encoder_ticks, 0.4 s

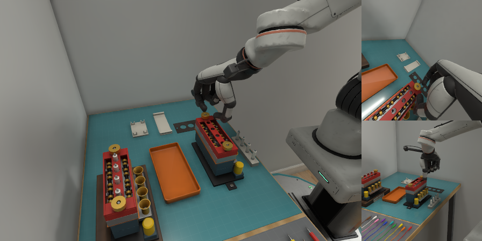R joints -10 -4 118 -61 70 72, 543 -35 112, 0 0 -100, 48 -88 0, 17, tips 24 39 155, 24 93 156, 8 61 105, -14 57 94, -30 55 85. Torso joints 415. Base. Camera 713 451 462, -13 -80 -59, -99 15 1
1933,2005,3395,1358,2842,2867,17,24,39,155,24,93,156,8,61,105,-14,57,94,-30,55,85,415,0,0,2048

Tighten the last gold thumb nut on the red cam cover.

1937,1999,3400,1366,2816,2845,17,25,40,154,24,94,156,8,61,105,-14,57,94,-30,55,85,415,0,0,2048
